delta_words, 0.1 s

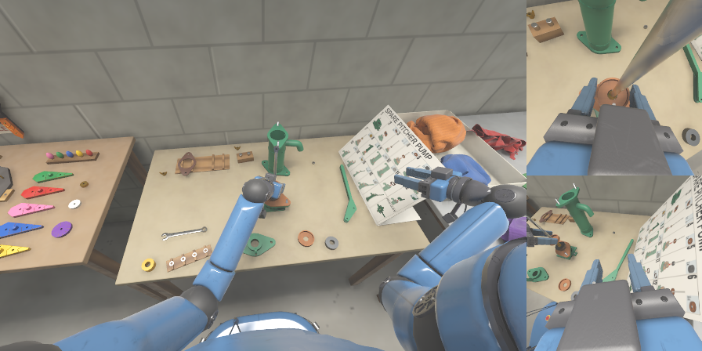R 441 516 419, -45 50 74, 85 0 52, 48. L 42 659 492, 28 71 65, 92 0 -40, 60. Base. Camera 786, 0 78 63, 100 0 0

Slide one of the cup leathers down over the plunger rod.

R right 0 L down 12 near 1 close 5 B500500500
